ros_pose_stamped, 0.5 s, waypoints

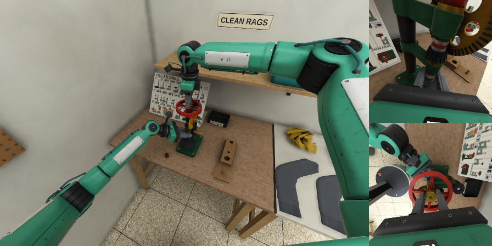R 666 -70 330, 1 1 -100, 95 -30 1, 29. L 668 -73 134, 18 -89 -41, -98 -20 0, 27. Head -5 42. Camera 140 -7 693, 74 -6 -67, -9 -100 0
right_pose: {position: {x: 0.6656, y: -0.0698, z: 0.3296}, orientation: {x: 0.806, y: 0.591, z: 0.006, w: 0.000}}
right_gripper: {position: 0.0289}
left_pose: {position: {x: 0.6680, y: -0.0730, z: 0.1341}, orientation: {x: 0.651, y: -0.532, z: 0.421, w: 0.341}}
left_gripper: {position: 0.0275}
head: {pan: -0.085, tilt: 0.734}

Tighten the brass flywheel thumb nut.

right_pose: {position: {x: 0.6640, y: -0.0704, z: 0.3296}, orientation: {x: 0.997, y: 0.081, z: 0.000, w: -0.002}}
right_gripper: {position: 0.0000}
left_pose: {position: {x: 0.6684, y: -0.0729, z: 0.1325}, orientation: {x: 0.653, y: -0.530, z: 0.417, w: 0.344}}
left_gripper: {position: 0.0000}
